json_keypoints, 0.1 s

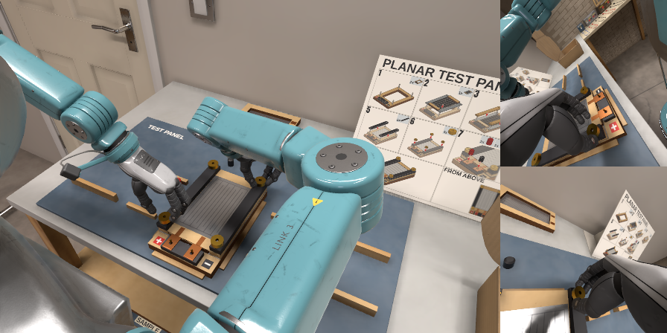R 572 -70 67, 0 0 -100, 78 -62 0, 16, tips 13 31 124, 24 62 125, 6 62 125. L 388 52 85, 0 0 -100, -25 97 0, 31, tips 15 -24 124, 24 -70 125, 7 -70 125. Base. Camera 64 -313 614, 66 35 -67, 47 -88 0
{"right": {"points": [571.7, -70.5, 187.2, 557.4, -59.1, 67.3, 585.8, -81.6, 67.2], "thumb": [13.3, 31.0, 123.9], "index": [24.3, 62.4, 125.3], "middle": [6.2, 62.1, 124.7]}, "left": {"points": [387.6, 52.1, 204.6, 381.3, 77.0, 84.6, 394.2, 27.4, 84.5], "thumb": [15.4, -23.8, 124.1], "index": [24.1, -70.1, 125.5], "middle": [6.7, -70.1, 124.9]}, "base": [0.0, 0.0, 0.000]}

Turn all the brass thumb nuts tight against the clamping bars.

{"right": {"points": [572.3, -69.7, 187.2, 565.4, -61.6, 67.2, 579.2, -77.5, 67.2], "thumb": [19.3, 51.9, 115.9], "index": [22.4, 51.5, 122.1], "middle": [6.0, 53.2, 120.7]}, "left": {"points": [387.0, 51.4, 203.6, 376.1, 75.8, 83.8, 396.4, 28.4, 83.4], "thumb": [15.6, -23.9, 124.0], "index": [24.1, -70.0, 124.8], "middle": [6.6, -70.1, 124.8]}}
